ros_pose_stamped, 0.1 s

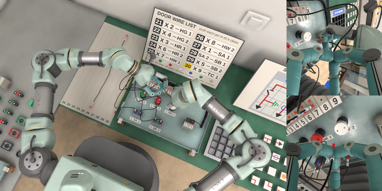R 485 -114 153, -1 19 -98, -86 -50 -9, 0, tips 0 -10 132, 6 3 132, -6 5 132. L 504 -51 231, 1 -85 -53, 43 -47 77, 0, tips 0 5 133, 6 -5 133, -9 -5 130. Base. Camera 191 -98 1196, 24 11 -96, 41 -91 0
right_pose: {position: {x: 0.4855, y: -0.1141, z: 0.1526}, orientation: {x: -0.864, y: 0.495, z: 0.053, w: 0.082}}
right_gripper: {position: 0.0001}
right_thumb: {thumb_x: 0.0000, thumb_y: -0.0099, thumb_z: 0.1316}
right_index: {index_x: 0.0058, index_y: 0.0031, index_z: 0.1315}
right_middle: {middle_x: -0.0061, middle_y: 0.0047, middle_z: 0.1322}
left_pose: {position: {x: 0.5037, y: -0.0513, z: 0.2313}, orientation: {x: 0.852, y: 0.194, z: -0.103, w: 0.474}}
left_gripper: {position: 0.0000}
left_thumb: {thumb_x: 0.0000, thumb_y: 0.0053, thumb_z: 0.1335}
left_index: {index_x: 0.0064, index_y: -0.0050, index_z: 0.1334}
left_middle: {middle_x: -0.0090, middle_y: -0.0053, middle_z: 0.1304}
base: {forward: 0.0000, left: 0.0000, turn_left: 0.000}

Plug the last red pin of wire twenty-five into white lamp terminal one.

right_pose: {position: {x: 0.4865, y: -0.1112, z: 0.1283}, orientation: {x: -0.865, y: 0.495, z: 0.041, w: 0.068}}
right_gripper: {position: 0.0005}
right_thumb: {thumb_x: 0.0000, thumb_y: 0.0021, thumb_z: 0.1224}
right_index: {index_x: -0.0092, index_y: -0.0049, index_z: 0.1174}
right_middle: {middle_x: 0.0099, middle_y: -0.0072, middle_z: 0.1162}
left_pose: {position: {x: 0.5024, y: -0.0303, z: 0.1939}, orientation: {x: 0.853, y: 0.194, z: -0.103, w: 0.473}}
left_thumb: {thumb_x: 0.0000, thumb_y: 0.0004, thumb_z: 0.1300}
left_index: {index_x: 0.0004, index_y: 0.0001, index_z: 0.1289}
left_middle: {middle_x: -0.0080, middle_y: -0.0047, middle_z: 0.1299}
base: {forward: 0.0000, left: 0.0002, turn_left: 0.000}
